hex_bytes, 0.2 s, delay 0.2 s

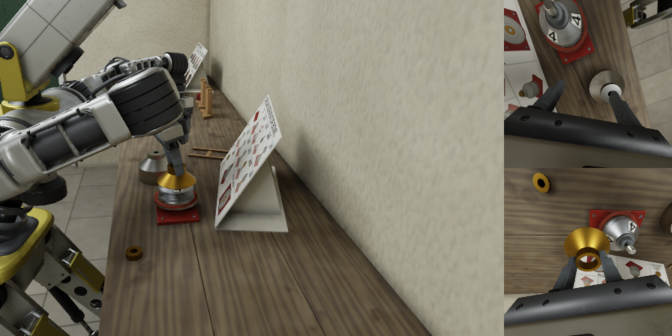R -160 388 851, 19 98 10, -48 1 87, 42. L -216 397 1086, -5 99 -12, -93 0 37, 83. Base. Camera 561, 3 41 91, 100 -6 0

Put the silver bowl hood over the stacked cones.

77A9C3805800800800B5A76F9198A181290F7A33DE800800800
